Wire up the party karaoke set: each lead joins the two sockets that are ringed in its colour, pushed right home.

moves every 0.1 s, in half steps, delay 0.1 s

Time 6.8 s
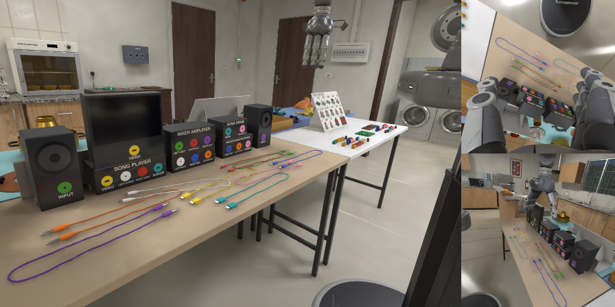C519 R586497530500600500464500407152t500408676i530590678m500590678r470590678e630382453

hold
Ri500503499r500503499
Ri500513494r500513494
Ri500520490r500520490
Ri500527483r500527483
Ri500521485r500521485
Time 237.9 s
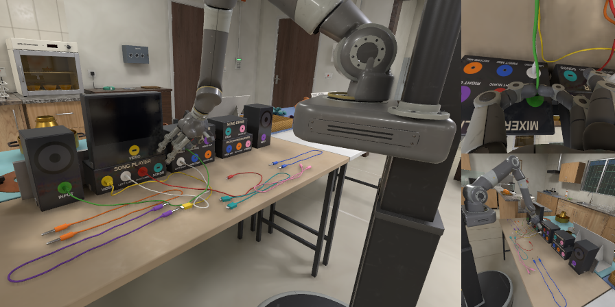C519 R455585496461587530435497424000t500486657i530594676m500508658r470595676e502436437

hold
hold
R502500500t500518488i500503499m500473480r500503499
Rt500506495i500512494m500488491r500514493
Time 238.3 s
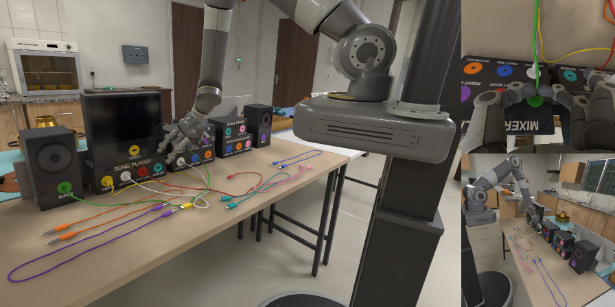C519 R455585496461587530435497424000t500486657i530594676m500508659r470595676e502436437

R512490499t500492501i500522488m500509499r500521488
R526482500500496500500t500488501i500521487m500516502r500516490
R553476509500486500500t500487501i500516489m500517502r500516489
R569474518498474500500t500492501i500511491m500511502r500512491
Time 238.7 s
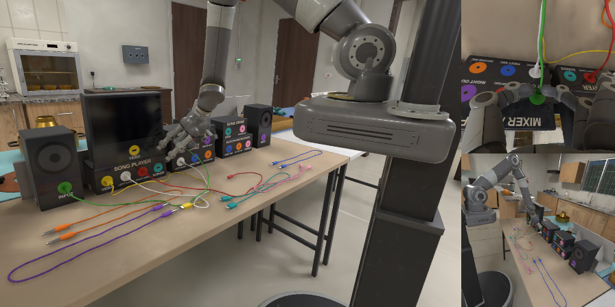C519 R457583496461587529436497423011t500481657i530614666m500515658r470613666e504434437

R575482522498468500500t500497500m500504500
R573490524498464502500i500502498m500499500
R573494524498462502500i500502498m500499500e544494560
R576498528498464500500r500502498
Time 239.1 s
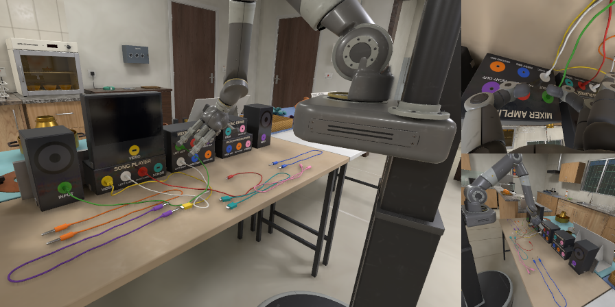C519 R473579500454587519456496410029t500473658i530623659m500525660r470623658e515428449

R574500530498464500500i500503497r500502498
R574502530498464500500
R574502528498464500500
R572502530498464500500
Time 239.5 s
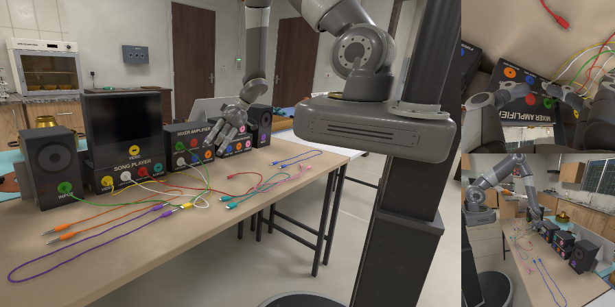C519 R491579507451587503486495401028t500473658i530622659m500525660r470623659e523429461

R572506530498462500500
R572508532498464500500
R572508532498464500500
R572508530498464500500
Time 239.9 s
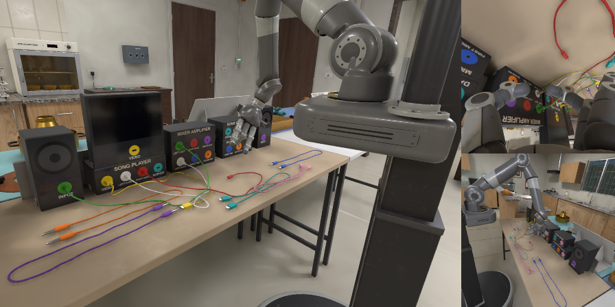C519 R508580513452587488515494401028t500473658i530622659m500525660r470623659e529434471

R570510530498464500500
R570510530500464500500
R572512532500464500500
R570514530498464498500
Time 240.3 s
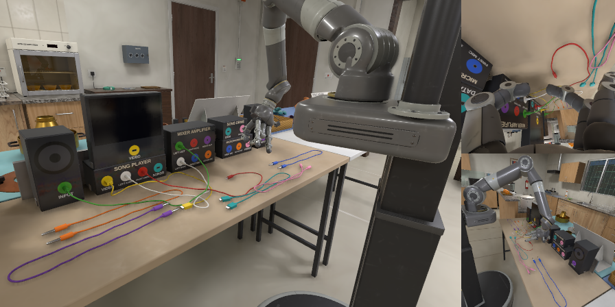C519 R524582520457587474542494410028t500473658i530622659m500525660r470623659e534442481

R570516530498464498500
R568518530500464500500
R568520530500464500500
R568522530500464498500
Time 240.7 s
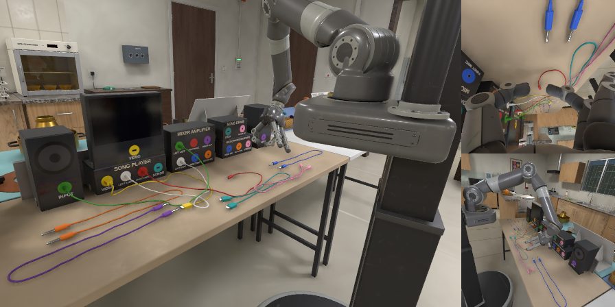C519 R540586526467586462566492425028t500473658i530622659m500525660r470623659e538451490

R564528530500464498500
R562532528500466500500
R551536523500474500500
R537536516500482498500
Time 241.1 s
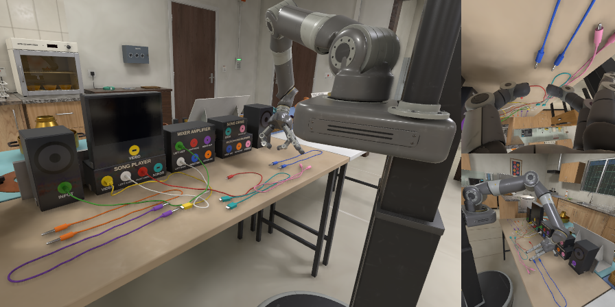C519 R554592533478586454584492446028t500473658i530622659m500525660r470623659e543463497

R519528509500490498500
R506518504
R502508500
hold
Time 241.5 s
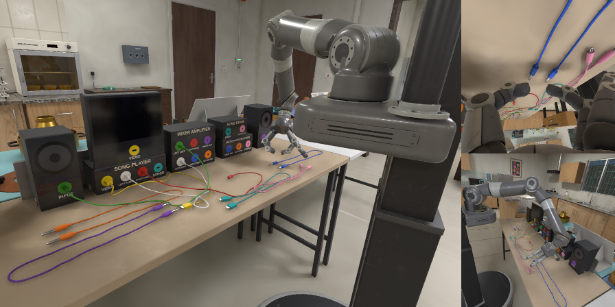C519 R558598535482586452587491451028t500473658i530622659m500525660r470623659e545471500

hold
hold
hold
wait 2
R498512500
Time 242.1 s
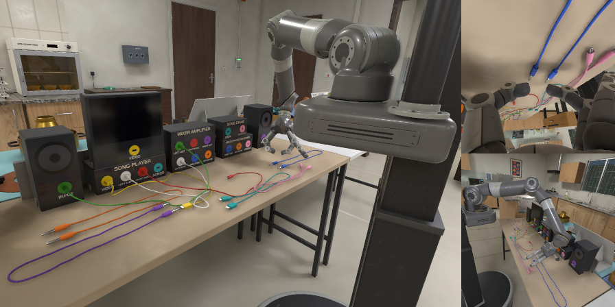C519 R558598535482586453587491451028t500473658i530622659m500525660r470623659e545471500

R498524500500502500500
R498538500500504500500
R498546500502504500500
R498542498
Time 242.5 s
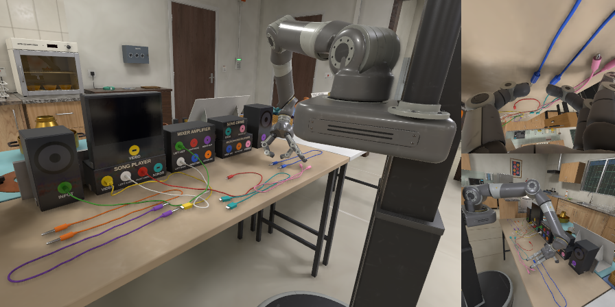C519 R558604535481586453586491449028t500473658i530622659m500525660r470623659e546474501

R498530500502502500500
R500520500i500502498
R500514500i500502498
R498512500500500502500t500504501i500500499m500496500r500502498
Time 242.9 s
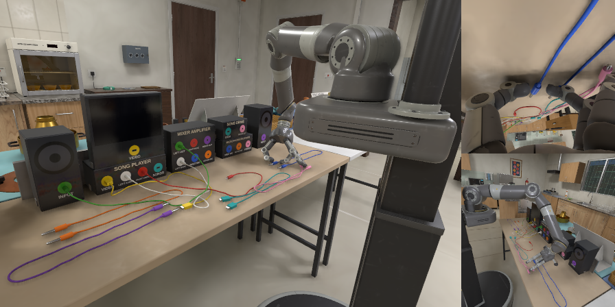C519 R558610535481587454585491449028t500474657i530625657m500525660r470623659e546479502

Rt500504501i500499500m500495500
Rm500495500
Rt500502501m500495500
Rt500502501m500495500
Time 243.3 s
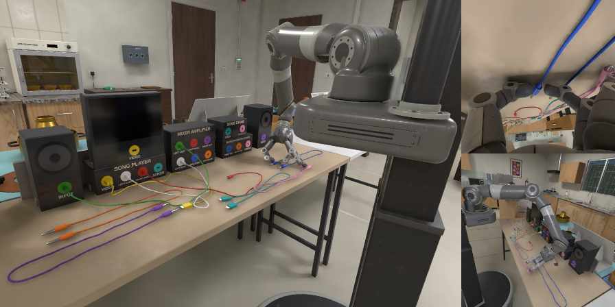C519 R558610535482587454585491448019t500478657i530626656m500520660r470622660e546480502

Rm500495500
Rt500502502m500495500
Rt500503502m500495500
R500510496m500501500
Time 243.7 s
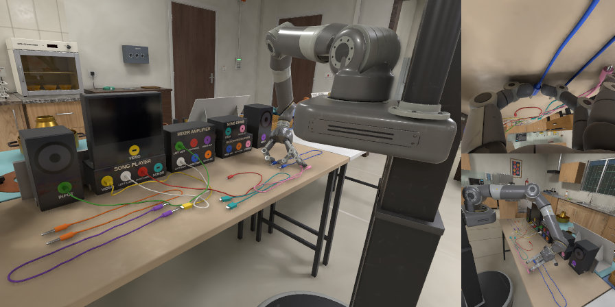C519 R558610535482587454585490448011t500480657i530626656m500514660r470622660e546480502

Rt500502500i500499501m500494497
Rt500509495i500496504m500481488r500499500
Rt500516490i500492507m500471479r500496503
Rt500519488i500489509m500469477r500493505
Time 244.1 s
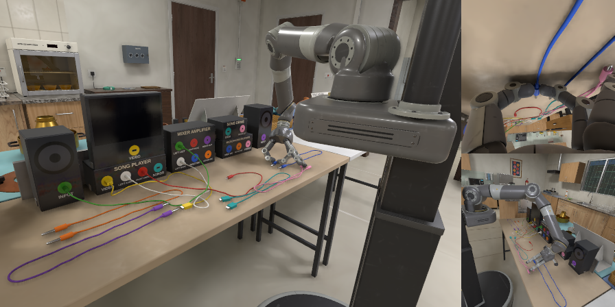C519 R558610535482587454585490448007t500482656i530626656m500512659r470621661e546480502

Rt500520488i500491508m500468477r500494504
Rt500520488i500492506m500467476r500497502
Rr500499500
Ri500492506
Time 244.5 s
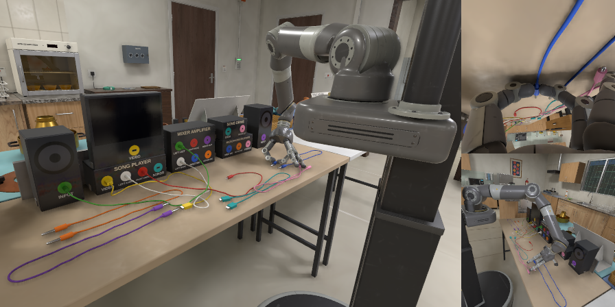C519 R558610535481587454585491448007t500482657i530621661m500512660r470606671e546480502

hold
hold
R498500496
R498490496
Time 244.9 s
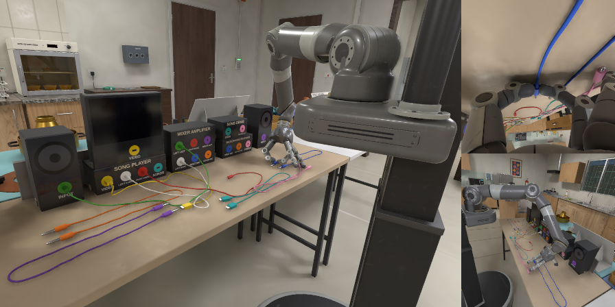C519 R558610535481587454585491448006t500482657i530620661m500511660r470603674e546480502

R498478498t500521486i500492506r500505497
R500466498i500492506
R500454500t500518488i500492505m500472479r500504498
R500452500t500515490i500492505m500476483r500499500
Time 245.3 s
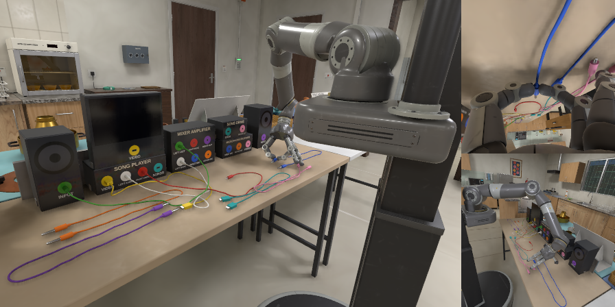C519 R557604534481587454585492448006t500482658i530611668m500511660r470606672e545476501

R500462500t500512493i500492505m500481488r500497502
R500476500t500510494i500492505m500485490r500497502
R500488500i500492504r500498501
Ri500496502r500502498
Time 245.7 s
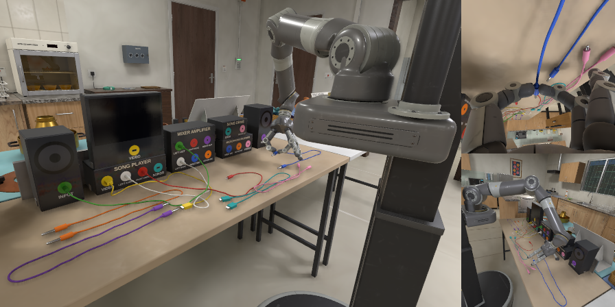C519 R558597535481587454585492448006t500481658i530601674m500511660r470604673e545469499

hold
Ri500498500r500499500
R500498500i500498500r500495502
R498486498
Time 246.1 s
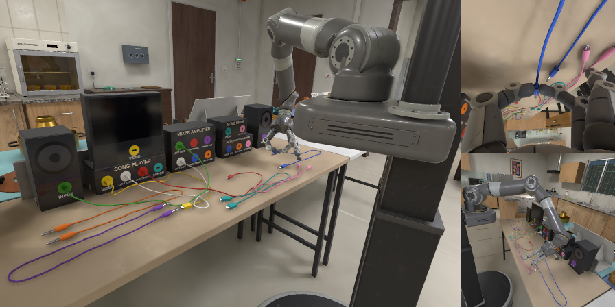C519 R557596535481586454585492448006t500481658i530597675m500511660r470605672e545469499

R494470494500502500500i500498501m500485491r500495503
R481456485498514496500r500494503
R469452476493526490500
R462458470491532488500t500511493m500483489r500498500
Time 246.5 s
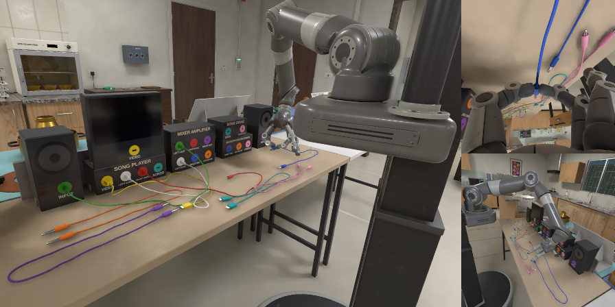C519 R555590533479586454583490445006t500481658i530595676m500511660r470598675e544463497

R456466466489534491500t500513492m500480487r500499500
R454476465489534491500t500515490m500477484
R452482463492534492500t500517488m500474481
R450488461492534494500t500519487m500471478
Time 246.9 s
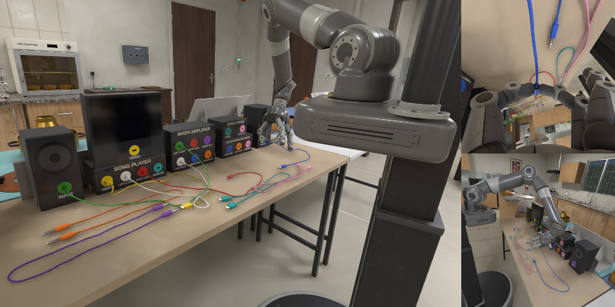C519 R544582525474585455562479424006t500481657i530594677m500511660r470595676e539454491

R448492463492536496500t500521485m500469475
R446496463494536496500
R446500461496536498500t500523485m500467475
R446502461498536500500
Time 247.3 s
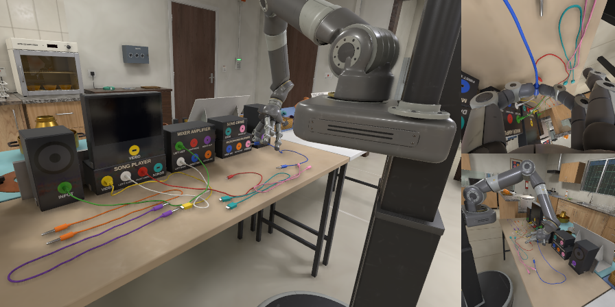C519 R534581517466584458541473413006t500482658i530594677m500511660r470595676e535448486

R448506465500536500500
R446508467502536500500
R444510465504536500500m500466473
R446514467508536500500
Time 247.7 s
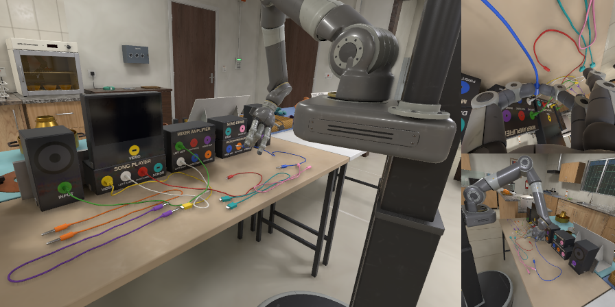C519 R520582509455584471511474404006t500482658i530594677m500511661r470595676e532442480

R448516469510536499500
R450516471512536499500
R450516473514534497500e472484462
R450518475516534495500e461492456
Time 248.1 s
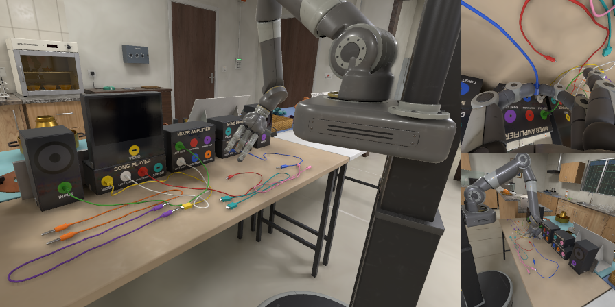C519 R509586503450586489487480403006t500482658i530594677m500511661r470594676e528436473

R451520477516534495500
R453522479516532493500
R453524483518532493500
R453526485518532491500
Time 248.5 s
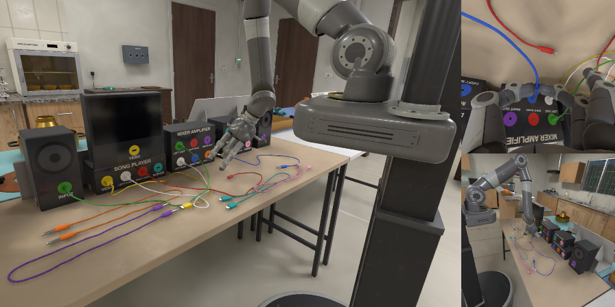C519 R497591498455588514458494409006t500482658i530594677m500511661r470594676e518435463

R453526487517530489500
R452526493517530487500t500523484m500464471
R452526499517530487500
R452524505515526489500
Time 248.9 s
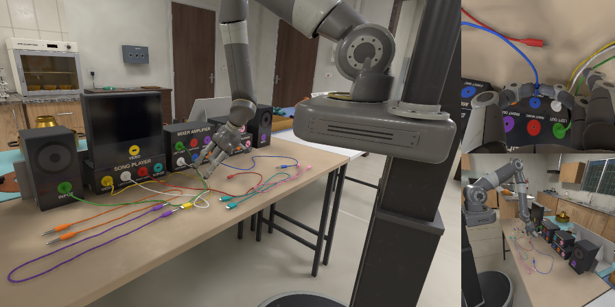C519 R488597496469589534438509422006t500482658i530594677m500511661r470594676e502441445

R455520511512520491500
R465514516508510496500
R475510517
R481508519
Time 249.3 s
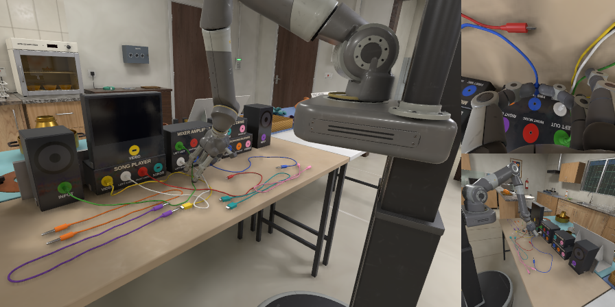C519 R481600498477588542430516430006t500482658i530597675m500511661r470594676e493448431

R483508519
R489506513
R492506508
hold
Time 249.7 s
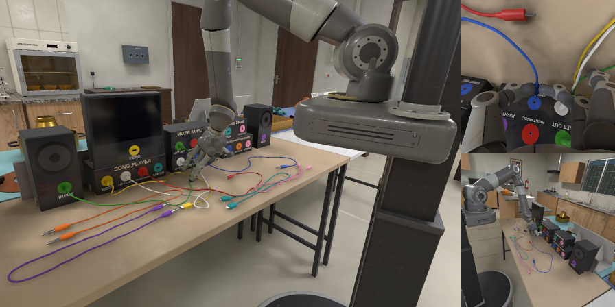C519 R478600500477588542430515430006t500482658i530600674m500511661r470594676e493448434

hold
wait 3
R493504510504502500500
R487504519502502502500
R481502525500500504500
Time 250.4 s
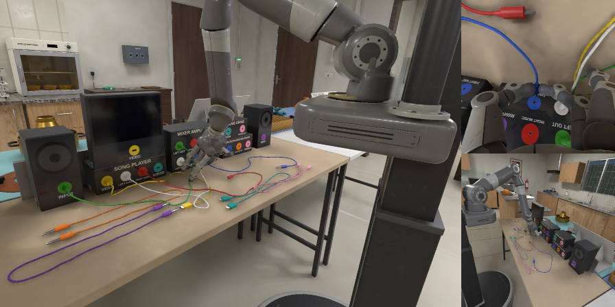C519 R477600501476588541430514430006t500482658i530599674m500511661r470594676e494448435

R482500527498500506500
R483498521
R487498513
R490498509
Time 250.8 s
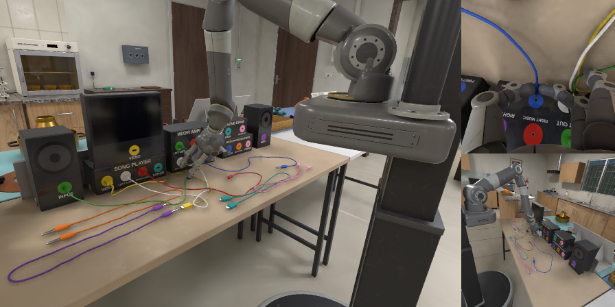C519 R474601505473588540430511430006t500482658i530595676m500511661r470594676e495448441

hold
hold
hold
R494494504498504500500
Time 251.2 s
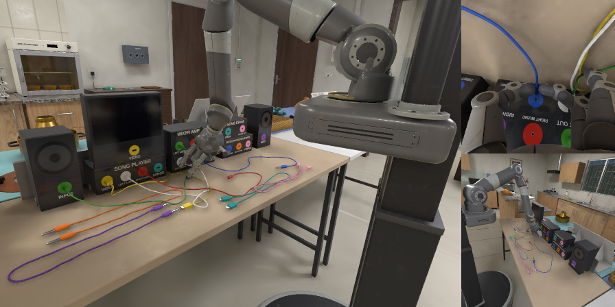C519 R474601506473588540430511429006t500482658i530596676m500511661r470594676e495449441

R494490504496504502500
R494490504
hold
R490498503
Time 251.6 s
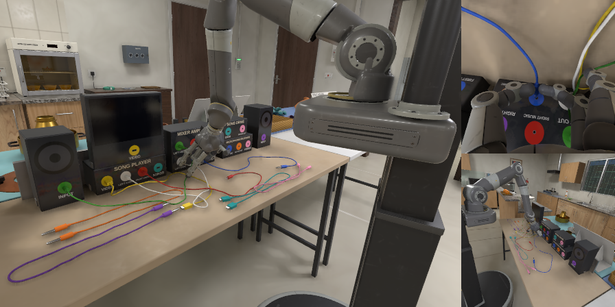C519 R474600506473588539429509430006t500482658i530595676m500511661r470594677e497447442

R490498507
R488498509
R487498511
R487498511
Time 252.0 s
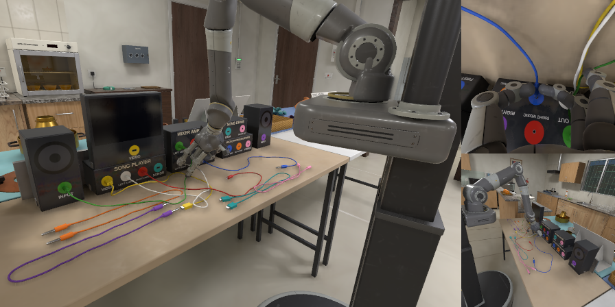C519 R473600506472588539429509430006t500482658i530595676m500511661r470594677e497447443

R487498511
R485498513
R485498513
R485498515498502496500
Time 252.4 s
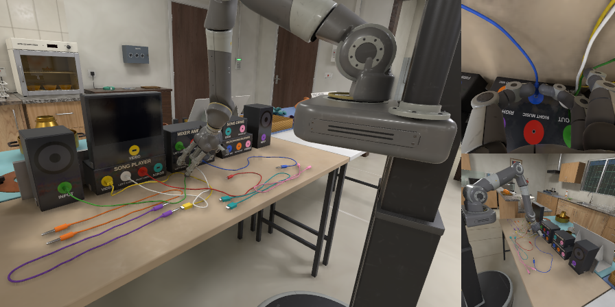C519 R472600507471587539430509429005t500482659i530595676m500511661r470594677e497448444

R485498517498500496500
R485498515
hold
hold
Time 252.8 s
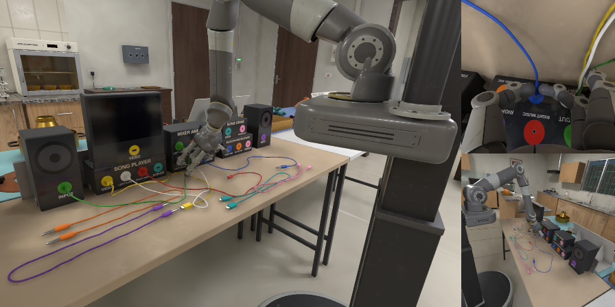C519 R471600508470588538432508427006t500482658i530595676m500511662r470595676e498447447

R490498507500504498500t500523484i500501500m500464471
R494496504t500518489i500508496m500473480r500508496
R494498504500504498500t500506496i500518490m500492492r500520489
R494498504t500497499i500523485m500506498r500519489
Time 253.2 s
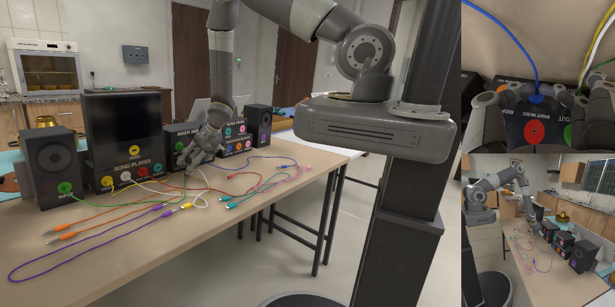C519 R471600508469587538432508427005t500482659i530597675m500511662r470596676e499447447

R496500500498500502500t500496499i500522484m500508498r500521486
R498504494494496506500t500495500m500508500r500520484
R500508494494494508500t500497500m500505500r500518484
R500508496494494508500t500499500m500501500r500513487
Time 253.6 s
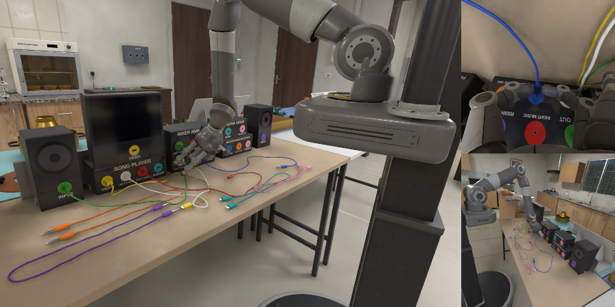C519 R472601508466587536433504426015t500480658i530622659m500518660r470620661e500448450

Rm500499500
Rr500506493
Rr500505495
Rt500505500m500497500r500499500
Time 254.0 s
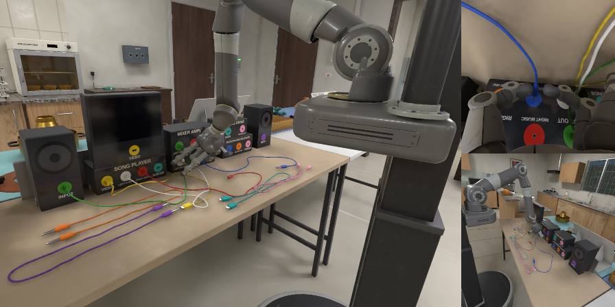C519 R471602508462586533435500424017t500478658i530625657m500519660r470629653e502448454

Rm500496500r500497503
Rt500499500m500496500r500496504
Rm500496500
Rt500497500m500496500
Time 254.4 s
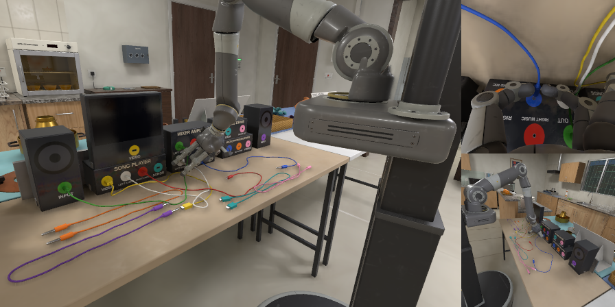C519 R471602508462586533435500424011t500481658i530625657m500516660r470625657e502448454

Rt500499500m500496500
Rm500495500
Rm500495500
Rm500499500
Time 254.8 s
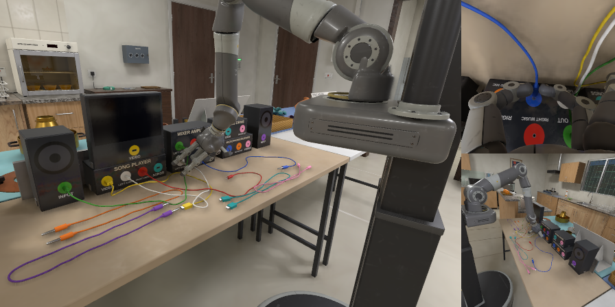C519 R471602508462586533435500424009t500479658i530625657m500511660r470624658e502448454

Rt500505498i500498502m500496497r500499500
Ri500496504m500496497r500498501
R498502502i500495504r500499501
R494502502t500505498i500495504m500495497r500501499
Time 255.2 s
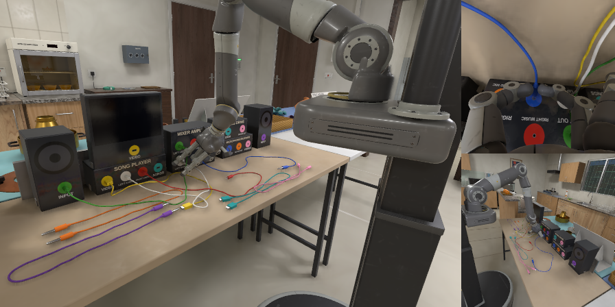C519 R471602508462586533435500424007t500479658i530623658m500510660r470620661e502448454

R494502506i500496503m500494497r500501499
R494500508t500506498i500497502m500493497
R494502508i500497502m500492496r500498502
R492504508t500507497i500497502r500497503
